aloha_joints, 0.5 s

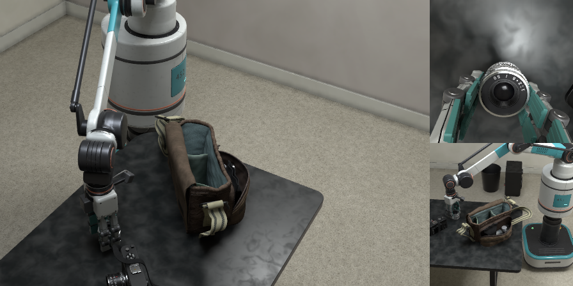R joints 72 73 119 0 91 54, 283 -793 36, 0 1 -100, 80 -60 -1, 55. Torso joints 88. Camera 889 -1733 1204, -26 74 -62, 93 37 5
[1.264, 1.278, 2.079, 0.006, 1.581, 0.949, 0.46, 0.088]

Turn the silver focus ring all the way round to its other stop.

[1.260, 1.278, 2.070, 0.003, 1.571, 0.669, 0.33, 0.088]
